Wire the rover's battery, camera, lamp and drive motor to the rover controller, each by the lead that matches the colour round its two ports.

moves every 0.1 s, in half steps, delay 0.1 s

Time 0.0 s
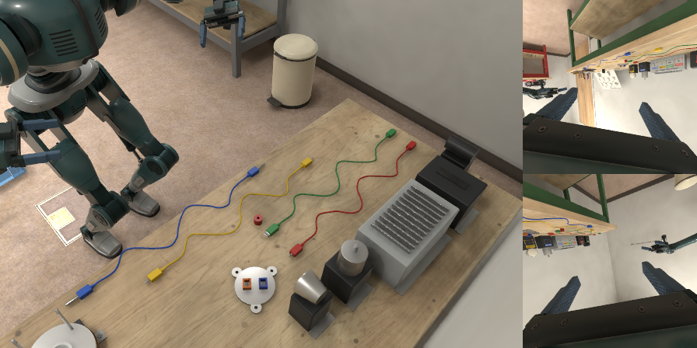C549 R388673427592515537462505592110e279689448 L476672530499530405596473491110e424679630

hold
Re511516507
Re531542514
Re547560519
Re556562520
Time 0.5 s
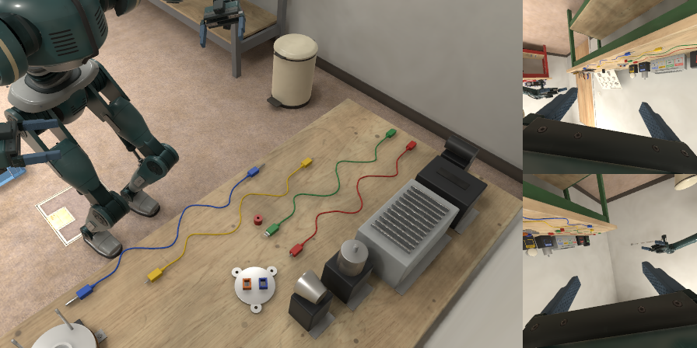C549 R388673427592515537462506592110e282693449 L476672530499530405596473491110e424679630

R500500500e560558519
Re566556518
Re572554516
R502502499499500503460e563540509 L509502497500498494460
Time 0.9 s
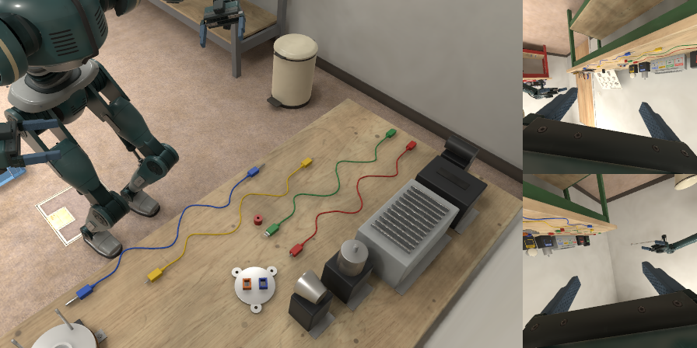C549 R388673428592515537462506592110e295706453 L476672530499530405596473491110e424679630

R508504497496500506460e535518490 L533508490499492481460
R516504496491498510460 L558512483500486464460
R522506496488496513460 L575514479501484451460
R528508494487494517460 L583512476502482442460
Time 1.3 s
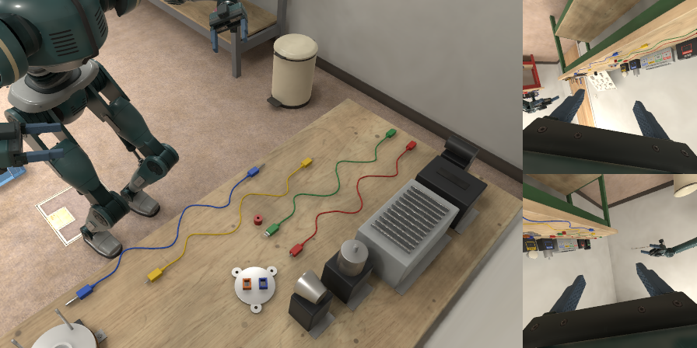C549 R390674427590521537460508591086e303711452 L484674528511529405590456497082e426680629

R531510493484494521461 L582508474505482438464
R535510491480494522500 L577502472507482438500
R538510493480494522500 L571494472507484438500
R538510493481494524500 L564490470509486437500
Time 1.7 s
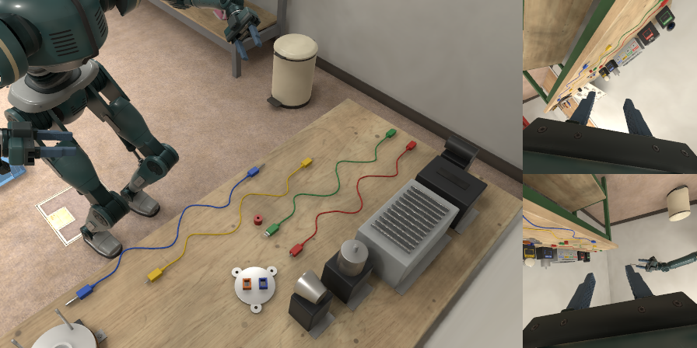C549 R397676426584539538454512588050e304705437 L501675522534523409562421503046e432682625

R535510491481494524500 L557484469511488436500
R535510491480494522500 L550478467511490436500
R535510491480494522500 L542474463511490436500
R537510491478494523500e531436427 L535470462513490436500
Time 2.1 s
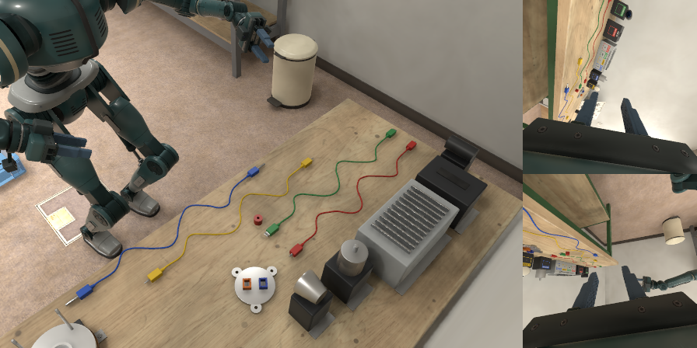C549 R405679424573558535448516584043e307695420 L512671515549510413520402499042e437686618

R537510491480492522500e537434431 L524464459513492438500
R535508491481492524500e543432436 L517462458513494438500
R535508490481494524500e550442445 L510462456512494438500
R534508488480494522500 L503460456511496436500
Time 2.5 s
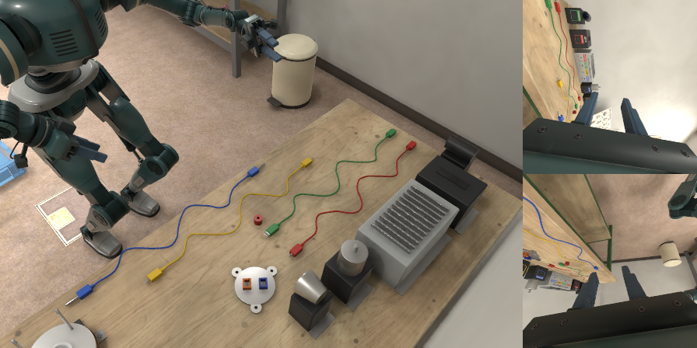C549 R412681422560575528440518578043e314681405 L517664506554494416474404489042e443690609

R534510488480494522500 L494458453512496438500
R535508490480494522500 L489456453513496438500
R535508490481494524500 L480458450511498436500
R535508490481494524500 L473458450511498436500
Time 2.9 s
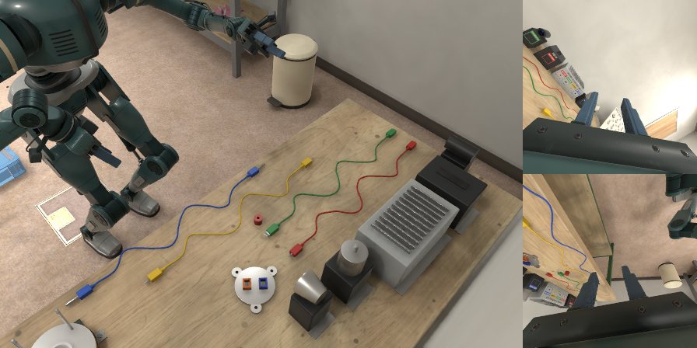C549 R420683419545587519433519572043e330675398 L516655495550478416434427480042e448690602

R535508490480494522500e578478493 L467462450512500438500
R535506490478494523500e569468492 L461462450509500437500
R534506488478494523500e568462494 L456466450509502437500
R535506490481492524500e565462498 L450472450509502437500
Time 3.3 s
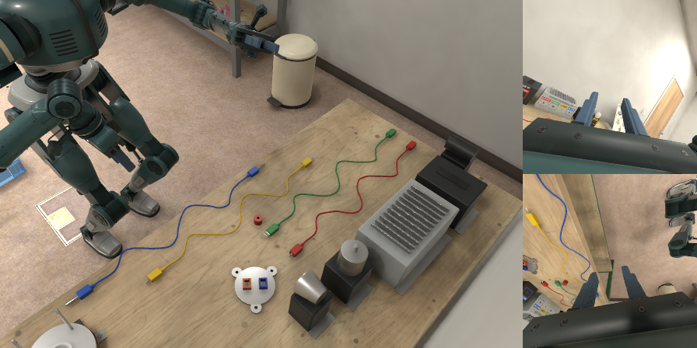C549 R427685417528596507427517566043e347670396 L508647485536463414409467476042e454685597

R534506488481492524500e565460502 L446474452507502438500
R534506488480494522500e562460505 L441478454507504438500
R534506488480494522500e561462510 L437484455506506436500
R535504490480494522500e563468515 L436490457506506436500
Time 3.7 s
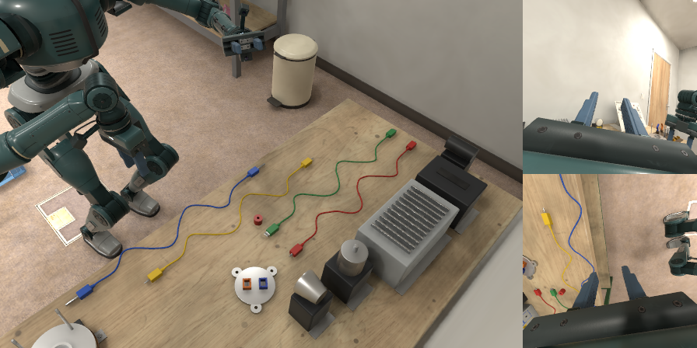C549 R434686414511599494421512560043e361662397 L496641474515456411403513478042e460680592

R535504490480492522500e562462518 L432496459505506438500
R535504490480492522500e561458520 L432502461505508438500
R534502488480494522500e558458524 L431510463505510437500
R532502488480494522500e555460527 L431516468503512437500
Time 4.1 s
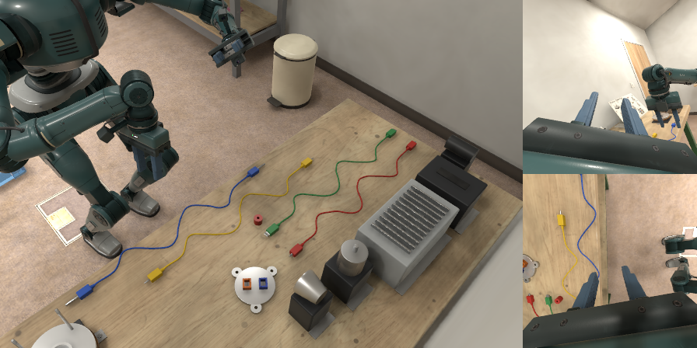C549 R441687412495598479416507554043e374654400 L482641465489459410419556484042e464675587

R528502490482494519500e546460526 L432522472503512437500
R525502493485494516500e541464525 L434528475503512439500
R519502495490496512500e534472522 L437534478503514439500
R513500495493498509500 L441540483503516439500
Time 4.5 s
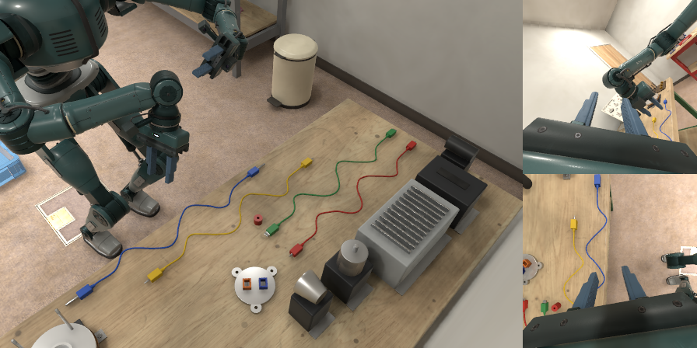C549 R447687410482593467413501550043e384646406 L468646460465471411451587491042e468670582

L444546486503518437500
R502500499 L450554493503520439500
L459558498506522440500
L465560502506522440500
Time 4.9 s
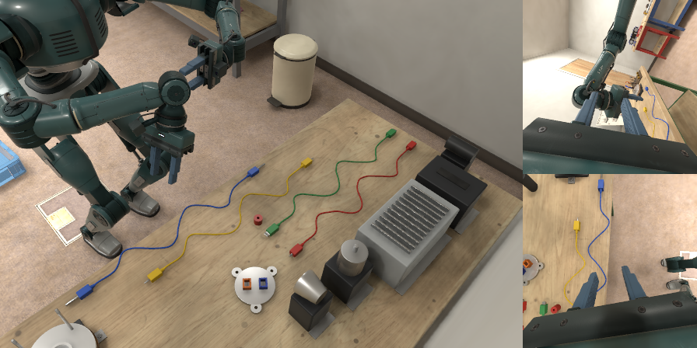C549 R448687409480591465413500550043e387644408 L456656457445494417494600497042e470665577

L473564508506524440500e510464479
L480568514506526440500e508464482
L489568517507526442500e508466480
L497570522509528443500
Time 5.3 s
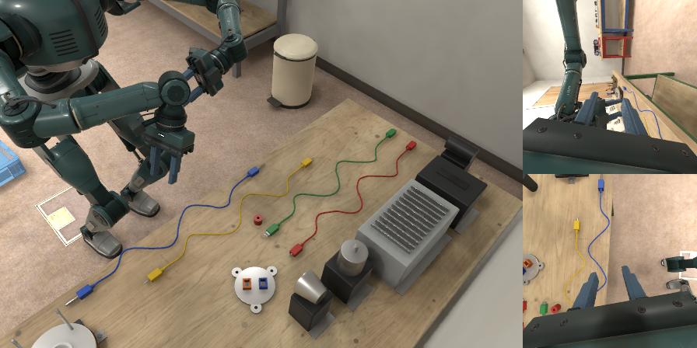C549 R448687409480591465413500550043e387643408 L451670459434524429537593498042e472658573

L508568529512530445500
L519568536514530444500
L530564540514530446500
L539560543517532447500
